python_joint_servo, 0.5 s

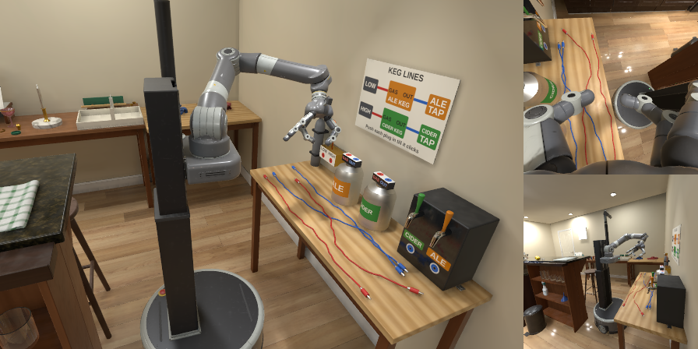R joints -72 66 -93 112 3 86 131, 479 -57 1139, -20 -59 -78, -98 16 12, 41, tips 0 -39 164, 30 125 157, 0 25 160, -30 125 157. Torso joints 836. Base. Camera -102 -1112 1610, 28 84 -47, 95 -30 4
arm.servo_j([-1.264, 1.149, -1.621, 1.950, 0.061, 1.504, 2.292])
arm.gripper.move(0.041)
arm.move_thumb(0.000, -0.039, 0.164)
arm.move_index(0.030, 0.125, 0.157)
arm.move_middle(0.000, 0.025, 0.160)
arm.move_ring(-0.030, 0.125, 0.157)
torso.move(0.836)
base.move(0.000, 0.000, 0.000)

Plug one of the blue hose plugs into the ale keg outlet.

arm.servo_j([-1.281, 1.131, -1.493, 1.856, 0.225, 1.588, 2.321])
arm.gripper.move(0.026)
arm.move_thumb(0.000, -0.028, 0.158)
arm.move_middle(0.000, 0.023, 0.160)
